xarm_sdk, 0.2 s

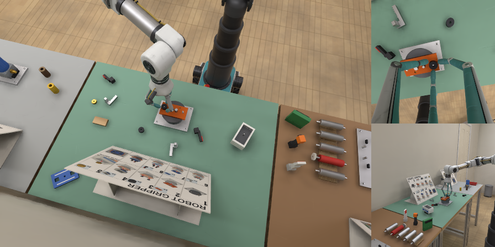R 547 -174 78, 0 0 -100, -65 -76 0, 30, tips 0 -21 199, 18 11 199, -19 11 200. Base. Camera 924 12 875, -38 -9 -92, -29 96 2
arm.set_servo_cartesian([547.0, -173.6, 77.6, 179.9, 0.0, -40.4])
arm.set_gripper_position(146)
arm.move_thumb(0.0, -21.4, 199.4)
arm.move_index(18.4, 10.8, 199.2)
arm.move_middle(-18.5, 11.0, 199.5)
base.move(0.0, 0.0, 0.0)

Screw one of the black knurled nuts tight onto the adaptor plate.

arm.set_servo_cartesian([547.1, -174.4, 78.0, 180.1, -0.1, -40.9])
arm.set_gripper_position(139)
arm.move_thumb(0.0, -18.9, 199.4)
arm.move_index(16.4, 9.9, 199.2)
arm.move_middle(-16.5, 9.5, 199.5)
base.move(0.1, -0.1, 0.0)
